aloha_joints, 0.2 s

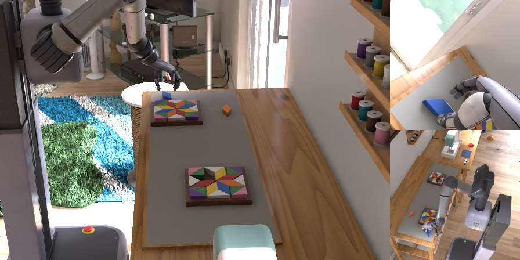R joints 132 -13 51 114 75 51 -52, 394 130 53, 0 0 -100, 100 4 0, 42, tips 13 12 105, 20 67 105, 5 67 105, -8 34 55. Torso joints 715. Base. Camera 405 -1820 839, 4 90 -44, 100 -5 -1
[2.296, -0.221, 0.883, 1.987, 1.306, 0.883, -0.900, 0.52, 0.013, 0.012, 0.105, 0.020, 0.067, 0.105, 0.005, 0.067, 0.105, -0.008, 0.034, 0.055, 0.715, 0.000, 0.000, 0.000]

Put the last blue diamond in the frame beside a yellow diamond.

[2.255, -0.227, 0.872, 1.979, 1.266, 0.898, -0.877, 0.52, 0.013, 0.012, 0.105, 0.020, 0.067, 0.106, 0.005, 0.067, 0.105, -0.008, 0.034, 0.055, 0.715, 0.000, 0.000, 0.000]
